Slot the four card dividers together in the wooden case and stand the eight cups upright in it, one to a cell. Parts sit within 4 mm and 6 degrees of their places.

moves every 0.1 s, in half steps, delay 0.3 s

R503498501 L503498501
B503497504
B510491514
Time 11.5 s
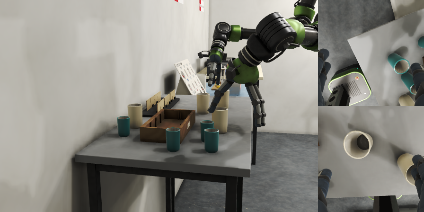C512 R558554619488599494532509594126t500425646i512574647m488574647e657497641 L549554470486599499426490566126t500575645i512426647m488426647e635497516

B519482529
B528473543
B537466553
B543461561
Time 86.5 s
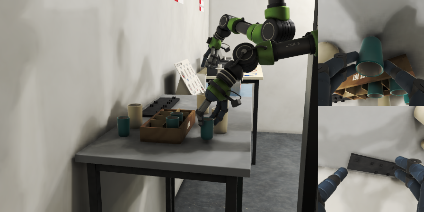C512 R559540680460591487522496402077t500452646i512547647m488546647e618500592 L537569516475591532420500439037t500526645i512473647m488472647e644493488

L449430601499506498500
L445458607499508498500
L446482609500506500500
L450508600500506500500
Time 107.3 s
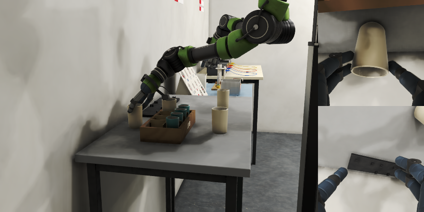C512 R559540681460591487522496402077t500452646i512547647m488546647e618500591 L475569562446580526456500410052t500535645i512466647m488465647e579496516

L517432468t500491498i500508499m500508499
L535412437500498500500
L552408405
L567428377499496498500
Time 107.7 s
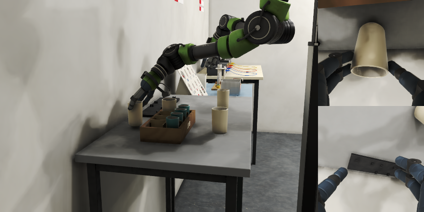C512 R558541681460591487522496402077t500452646i512547647m488546647e618500591 L475564561446580526456500410051t500533645i512466646m488466647e581497515

L572454366
L569480372499496498500
L561496387
L544510421
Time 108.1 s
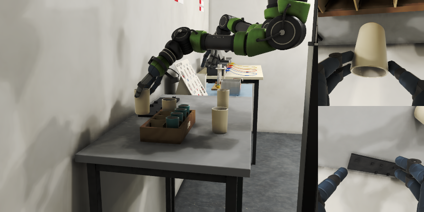C512 R559540681460591487522496402077t500452646i512547647m488546647e618500591 L482551548446580525457500410050t500533645i512466646m488466647e594501505

L527516452500498500500
L514512479
L505506493
hold
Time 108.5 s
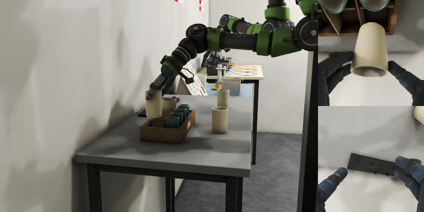C512 R559540680460591487522496402077t500452646i512547647m488546647e618500592 L493550527447581525458500409050t500533645i512466646m488466647e610502496

hold
hold
L502502499
L502506499
L502518499
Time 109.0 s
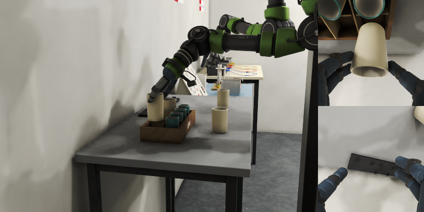C512 R558540681460591487522496402077t500452646i512547647m488546647e618500592 L495552525446581524459500409050t500533645i512466646m488466647e612501495

L502530499
L502544499
L502550499
L502550499
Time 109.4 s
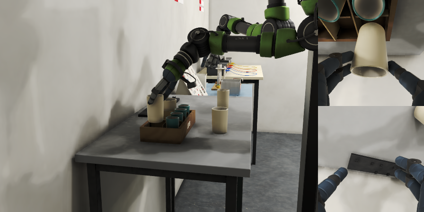C512 R558540681460591487522496402077t500452646i512547647m488546647e618500592 L495554525446581524459500409050t500533645i512466646m488466647e612501495

L502542499
L502530499
L502518499
hold
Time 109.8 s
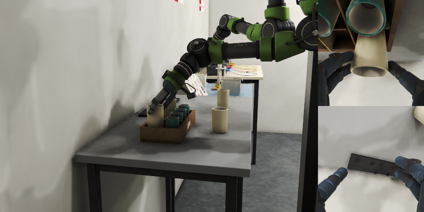C512 R558540681460591487522496402077t500452646i512547647m488546647e618500592 L495563525446581524459500409050t500533645i512466646m488466647e611502496

hold
hold
hold
hold
